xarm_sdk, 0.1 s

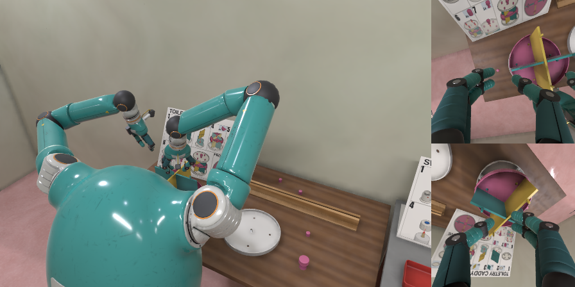R 360 53 1014, 25 22 -94, -51 86 6, 28, tips 0 -24 145, 12 22 147, -12 22 146. L 409 206 1057, 32 -3 -95, -43 -90 -12, 28, tips 0 23 145, 12 -22 147, -12 -22 147. Base. Camera -477 -457 1753, 77 33 -55, 37 -93 -3
right.set_servo_cartesian([360.4, 52.7, 1014.1, 176.2, 18.9, -150.3])
right.set_gripper_position(191)
right.move_thumb(0.0, -23.6, 145.4)
right.move_index(11.5, 21.7, 146.7)
right.move_middle(-11.5, 21.9, 146.2)
left.set_servo_cartesian([408.8, 206.0, 1057.2, -173.0, -17.4, -27.7])
left.set_gripper_position(190)
left.move_thumb(0.0, 23.3, 145.5)
left.move_index(11.5, -21.9, 146.5)
left.move_middle(-11.5, -22.2, 146.6)
base.move(0.0, 0.0, 0.0)

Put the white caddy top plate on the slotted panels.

right.set_servo_cartesian([367.5, -10.7, 1001.1, 177.9, 18.6, -152.7])
right.move_index(11.5, 21.5, 146.7)
right.move_middle(-11.5, 22.0, 146.2)
left.set_servo_cartesian([400.7, 143.5, 1046.2, -178.0, -19.0, -20.1])
left.set_gripper_position(189)
left.move_thumb(0.0, 23.2, 145.5)
left.move_index(11.5, -22.5, 146.5)
left.move_middle(-11.5, -22.1, 146.7)
base.move(0.0, -0.1, 0.0)
